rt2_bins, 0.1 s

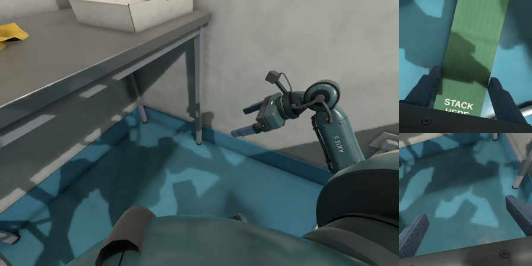R 419 -277 595, 53 51 -67, 68 -73 -1, 110. L 29 395 59, 31 -11 -95, -33 -94 0, 67. Base. Camera 105 -26 935, 65 -23 -72, -33 -94 0

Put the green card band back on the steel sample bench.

0 128 128 128 128 128 128 0 127 127 128 128 128 128 106 128 128 128
